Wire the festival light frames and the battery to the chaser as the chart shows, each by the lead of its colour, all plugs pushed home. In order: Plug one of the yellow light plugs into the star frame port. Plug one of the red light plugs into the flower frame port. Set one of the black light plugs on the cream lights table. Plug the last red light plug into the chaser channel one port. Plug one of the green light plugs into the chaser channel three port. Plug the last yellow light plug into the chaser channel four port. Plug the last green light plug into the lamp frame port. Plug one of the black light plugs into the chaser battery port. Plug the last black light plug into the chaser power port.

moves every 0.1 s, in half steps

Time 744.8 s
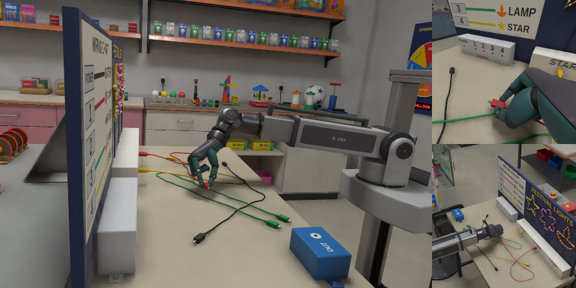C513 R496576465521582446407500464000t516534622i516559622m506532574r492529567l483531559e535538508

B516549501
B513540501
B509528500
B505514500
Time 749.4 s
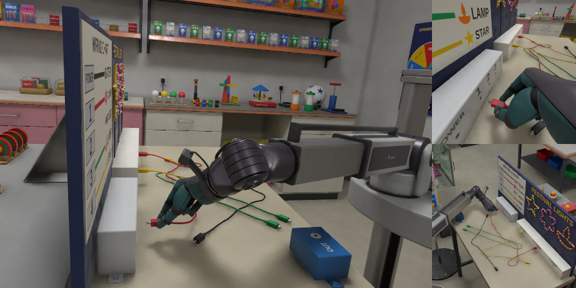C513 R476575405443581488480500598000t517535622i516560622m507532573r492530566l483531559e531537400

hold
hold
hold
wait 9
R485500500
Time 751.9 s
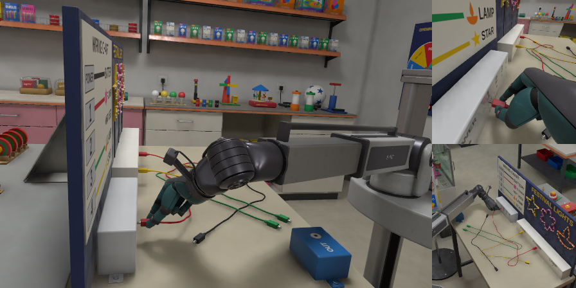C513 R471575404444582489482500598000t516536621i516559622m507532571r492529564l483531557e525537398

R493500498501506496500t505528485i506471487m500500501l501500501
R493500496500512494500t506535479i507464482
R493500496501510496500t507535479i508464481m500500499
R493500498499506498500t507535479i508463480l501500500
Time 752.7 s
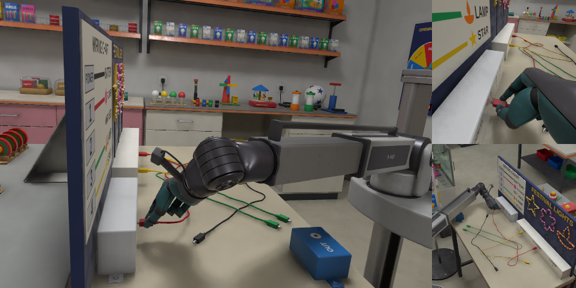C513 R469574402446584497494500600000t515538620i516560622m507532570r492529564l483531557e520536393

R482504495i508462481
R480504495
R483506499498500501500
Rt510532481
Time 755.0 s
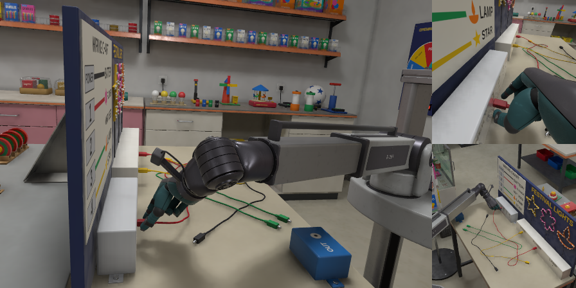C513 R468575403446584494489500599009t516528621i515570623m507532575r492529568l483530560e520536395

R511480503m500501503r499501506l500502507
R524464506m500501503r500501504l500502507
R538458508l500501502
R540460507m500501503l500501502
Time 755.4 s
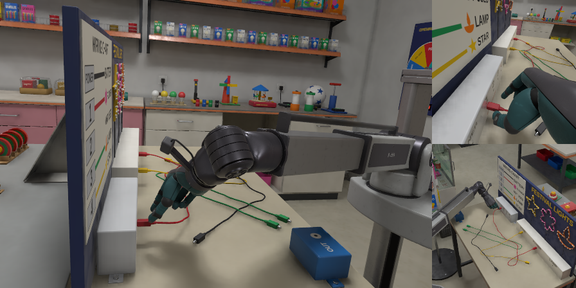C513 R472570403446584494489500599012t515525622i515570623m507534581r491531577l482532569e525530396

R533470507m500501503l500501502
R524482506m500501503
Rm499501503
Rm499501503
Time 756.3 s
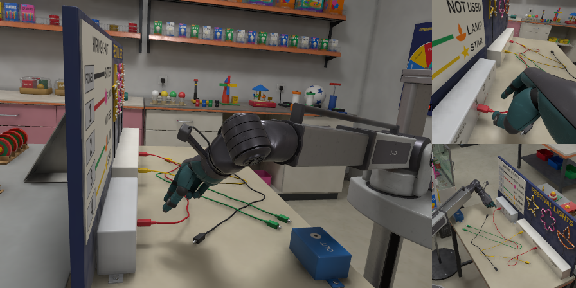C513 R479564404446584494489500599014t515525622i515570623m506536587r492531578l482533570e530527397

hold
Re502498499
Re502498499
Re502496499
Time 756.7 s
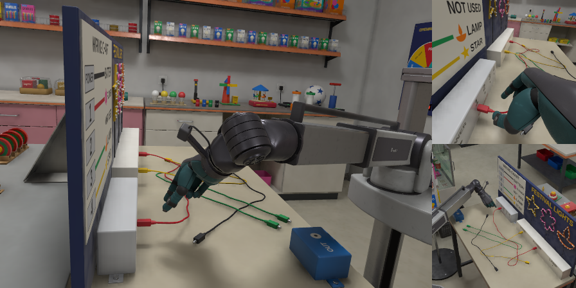C513 R479564404446584494489500599014t515525622i515570623m506537587r492531578l482533570e530526397

Re500498500
Re500498500
Re500496500
Re500496500
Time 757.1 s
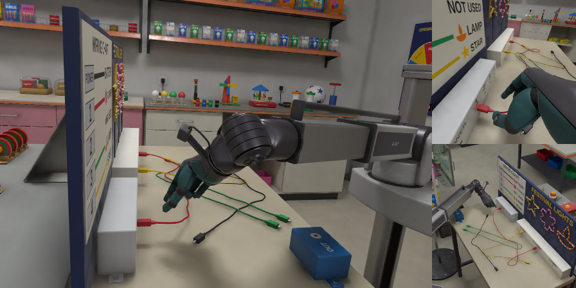C513 R479564404446584494489500599014t515525622i515570623m506537587r492531578l482533570e530525397

R498502501e502496499
Re501496502
Re502492501
Re502494501
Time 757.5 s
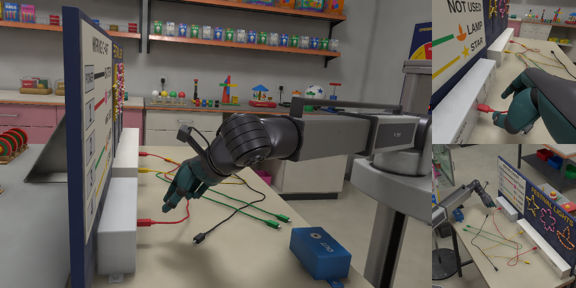C513 R479564404446584494489500599014t515525622i515570623m506537587r492531578l482533570e530525397

Re502494501
Re502494501
Re500494500
Re502492501
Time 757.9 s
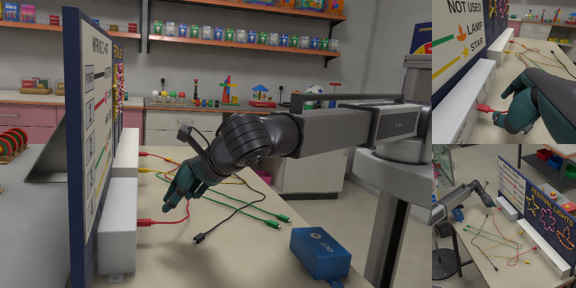C513 R479564404446584494489500599014t515525622i515570623m506537587r492531578l482533570e530523397

Re500494500
Re501494502
Re500494500
Re500494500
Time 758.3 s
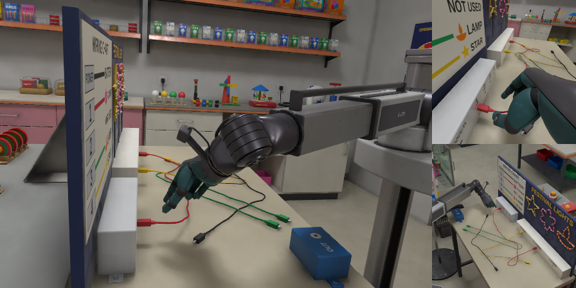C513 R479564404446584494489500599014t515525622i515570623m506537587r492531578l482533570e530522397

Re500494500
Re500496500
Re500494500
Re500494500
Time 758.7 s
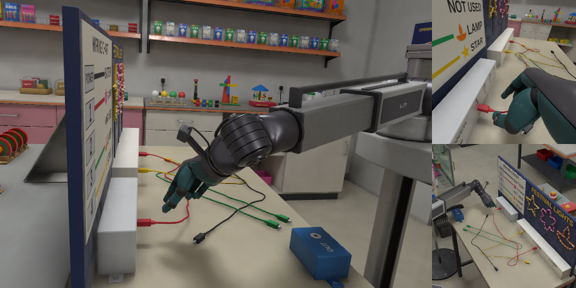C513 R479564404446584494489500599014t515525622i515570623m506537587r492531578l482533570e530521396

Re500494500
Re500494500
Re498492499
Re500496500
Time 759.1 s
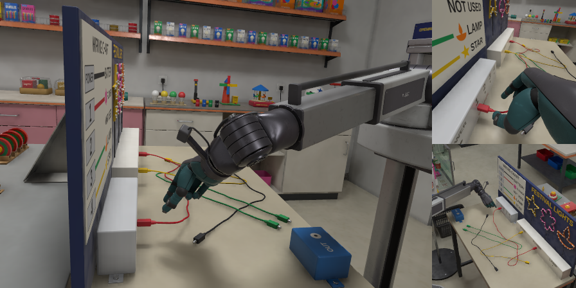C513 R479564404446584494489500599014t515525622i515570623m506537587r492531578l482533570e530520396

hold
Re499496498
R498498501e499496498
R498496501
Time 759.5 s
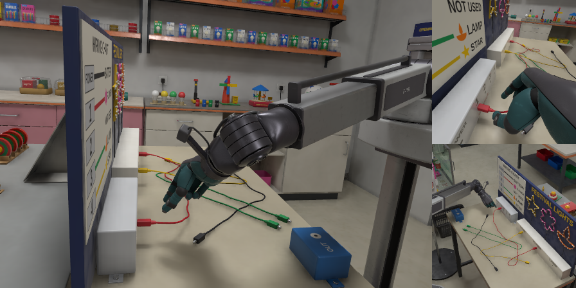C513 R479564404446584494489500599014t515525622i515570623m506537587r492531578l482533570e530519396

Re500498500
hold
hold
hold
hold
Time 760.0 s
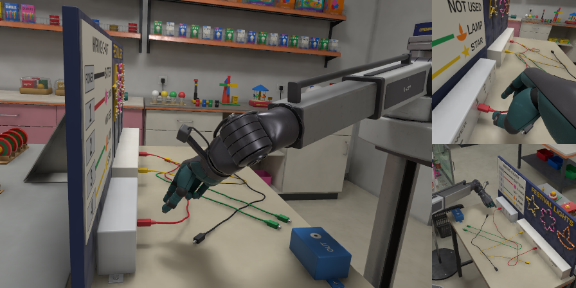C513 R479564404446584494489500599014t515525622i515570623m506537587r492531578l482533570e530519396

R509496510499488496500
R519494517497474490500
R530494527496460487500
R538494531496448485500
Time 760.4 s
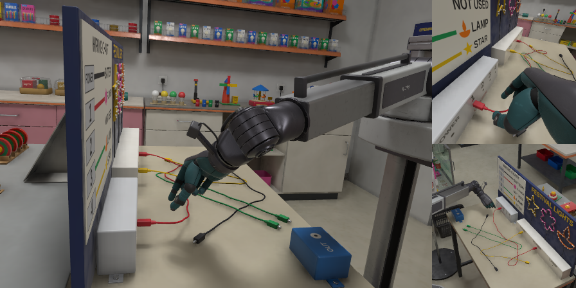C513 R483564407453587484472502596014t515525622i515570623m506537587r492531578l482533570e535516405

R543498536495438483500
R544500539493430483500
R546504539493426483500
R546506537494426485500
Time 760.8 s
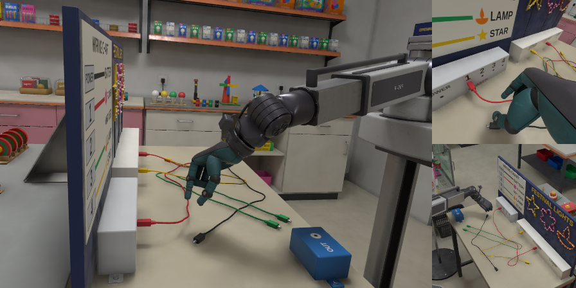C513 R493564413477590463431512572014t515525622i515570623m506537587r492531578l482533570e546512428

R546508537493426490500
R546508539491428492500
R548508538490428494500
R550510538489428499500
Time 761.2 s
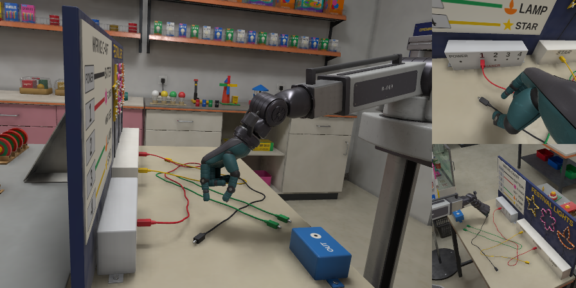C513 R505565420505588454406519526014t515525622i515570623m506537587r492531578l482533570e551512451

R550512538490428501500
R550514538488428503500
R550516538487428504500
R552518537483430507500
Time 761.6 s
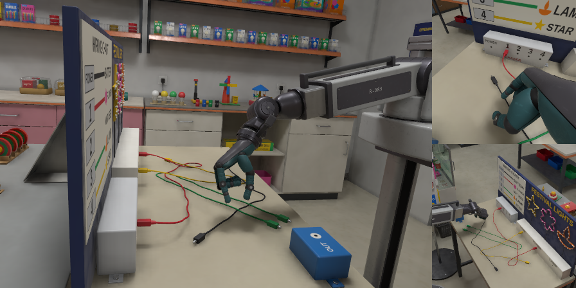C513 R517568428527585455405517475014t515525622i515570623m506537587r492531578l482533570e552516468

R547520534483434507500
R544524531484440509500
R536524525485450506500
R531524520487460506500
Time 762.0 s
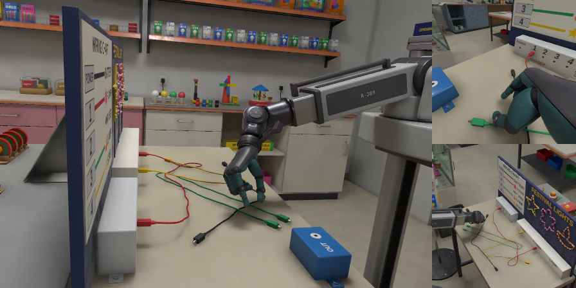C513 R527572434539583460423505436014t515525622i515570623m506537587r492531578l482533570e549523480

R521520517490470503500
R514516513494478502500
R506508507
hold
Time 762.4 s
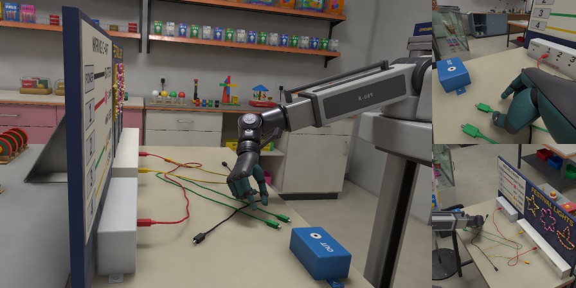C513 R531575437543582462434500425014t515525622i515570623m506537587r492531578l482533570e548527483

R498500501499498498500
R498500501
R498500501500500500500
hold
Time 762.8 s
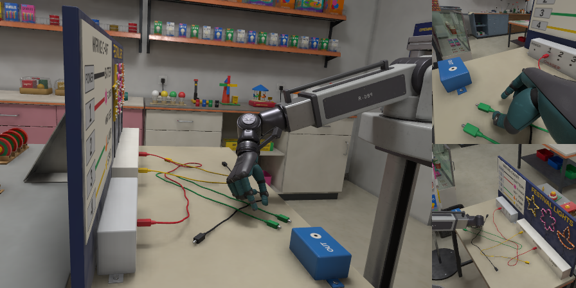C513 R531575437543582463435500424014t515525622i515570623m506537587r492531578l482533570e547527483

R500502500t500501500i500499500
R510512491
R520522484t500506499i500494499m500499498r500500498l501500499
R527528478t500502500i500498500m500499500r499500500l500500501
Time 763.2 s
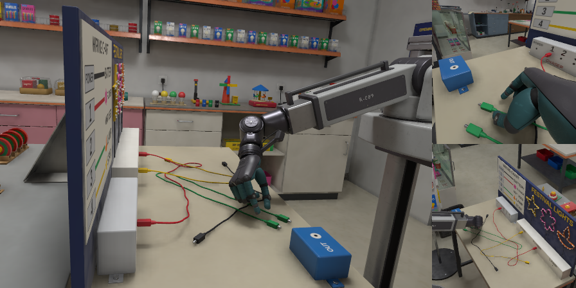C513 R533578435543582463435500424011t515526621i515568623m506536587r492531578l482533570e549529482

R525530478500502500500t500502500i500497500m500500499l501500500
R520530484t500506499i501494499m500499497r500499497l501499498
R512524490t500501501i500499500m500501501r500501500l500500501
R505514496t500499500i500499500m500500501l500500501
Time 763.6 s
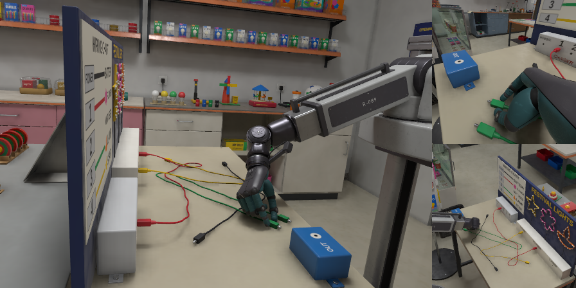C513 R538583432543582462434500425003t516531621i516563622m506536585r491531577l482532569e553534479

Rt500503499i501496499m501500500r500500499l501500500
Rt499506498i501491498m500498496r500499496l502499496
Rt500510497i502487497
Rt500510497m500498496r500499496l502499496
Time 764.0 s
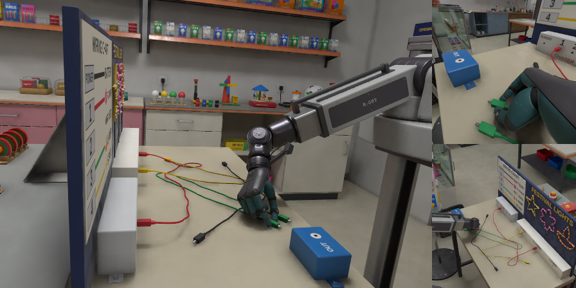C513 R538584432543582462434500425000t517534620i516559622m506535583r491531575l483531567e554534479

Rm500498496r500499496l502500496
Rt500513497i502488497m500499496r500499496l501500496
R496492501i502487496m500499496r500499496l501499496
R494482502t499514497i502486496m500499496r500499496l500500496
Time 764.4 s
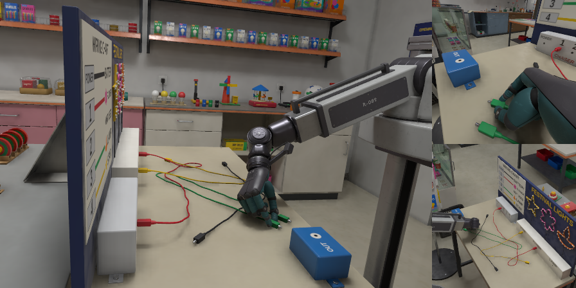C513 R538584432543582462434500425000t517534621i517558622m506533579r492530572l484531562e554534479

R494472502t500512497i502489497m501499496r500499496
R495466504t500507498i501494499m501499496r500499496
R495468504i500496499m500500497r500500496
R497476503t501507497
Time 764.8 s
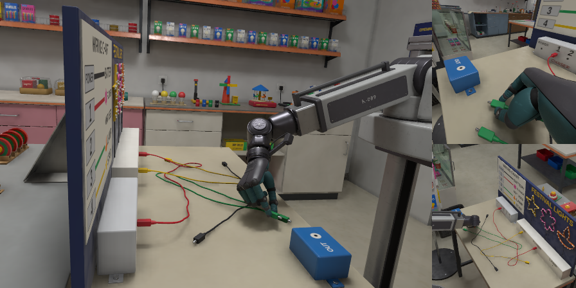C513 R537577432543582462434500425000t515534622i516558622m507532574r492529567l483531558e553529479

R497488503m500501499l501500501
Rm500501500r500501498
R498500501
hold
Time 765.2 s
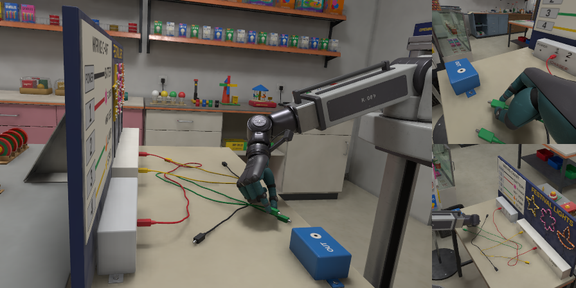C513 R537575432543582462434500425000t515534621i516559622m507533573r492529567l483531558e553527479

R496498501500502500500
R487486499501512498500
R474474497505526495500
R461466494509540493500
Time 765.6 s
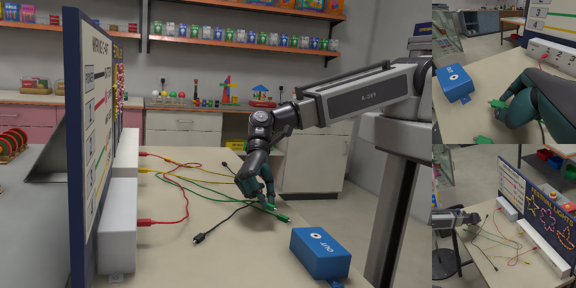C513 R533572432540582459425504434000t516534621i516559622m507533573r492529566l483531558e554524479

R448462494510552493500t502508498m500500501l500500502
R442468492512564492500t502510497i501493498m500500499l500500501
R435476491514572492500t502511496i501492498m500500498r500500497l500501500
R433484492513572494500t502512496i502489497l501500499
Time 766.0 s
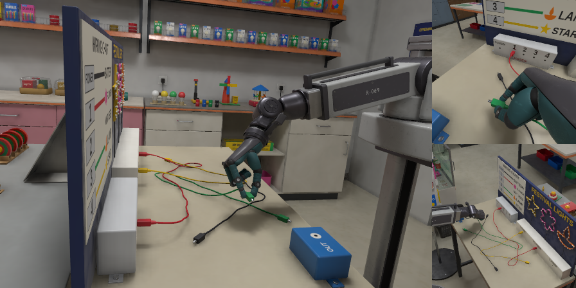C513 R520566430524584452404514475000t517535621i516560622m507533572r492530566l483531558e556516473

R430490495512574497500t502513495i502487496m500500498
R431496497508574500500t501513495i502486496
R432498494507576502500r499500498
R434502494505576505500
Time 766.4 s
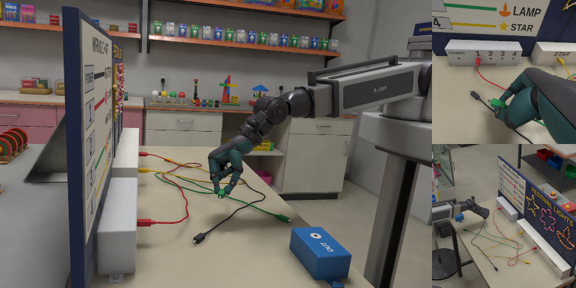C513 R507565429503587450404515522000t517535621i516559622m507533571r492529565l483531557e555513461

R434504496504576507500t501514495m500500499
R437506497503576510500
R439506497504576513500
R441508496503576518500
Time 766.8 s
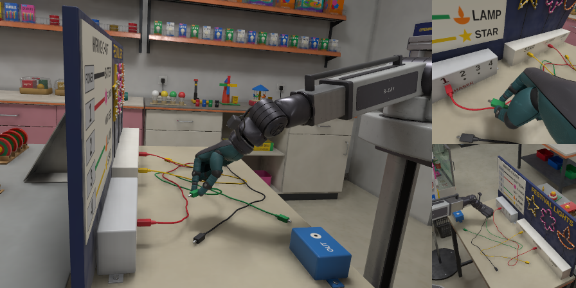C513 R493566429472587459428509569000t517535621i516559622m507533570r492529565l483531557e550516445

R445512495502574520500
R447518496502570520500
R451524495501560518500
R448528492501540512500
